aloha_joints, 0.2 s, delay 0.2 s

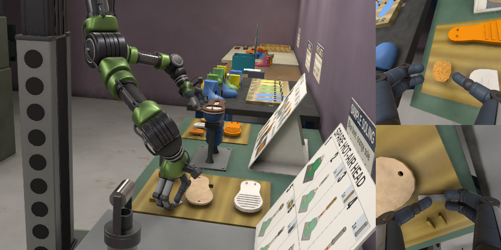R joints 54 17 53 37 -87 61, 385 -525 772, -1 0 -100, -54 -84 0, 21, tips 0 -20 129, 12 18 131, -12 18 130. L joints 31 -12 90 42 -71 22, 475 350 841, 68 21 -71, -6 -94 -33, 49, tips 0 33 130, 12 -32 131, -12 -32 131. Torso joints 760. Base. Camera 425 -1624 1305, -1 96 -27, 100 2 5
[0.550, -0.203, 1.575, 0.737, -1.242, 0.383, 0.39, 0.000, 0.033, 0.130, 0.012, -0.032, 0.131, -0.012, -0.032, 0.131, 0.936, 0.290, 0.919, 0.640, -1.514, 1.064, 0.16, 0.000, -0.020, 0.129, 0.012, 0.018, 0.131, -0.012, 0.018, 0.130, 0.760, 0.000, 0.000, 0.000]

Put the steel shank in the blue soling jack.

[0.550, -0.203, 1.574, 0.737, -1.242, 0.383, 0.39, 0.000, 0.033, 0.130, 0.012, -0.032, 0.132, -0.012, -0.032, 0.132, 0.950, 0.208, 1.034, 0.722, -1.342, 1.332, 0.16, 0.000, -0.020, 0.130, 0.012, 0.018, 0.131, -0.012, 0.018, 0.130, 0.760, 0.000, 0.000, 0.001]
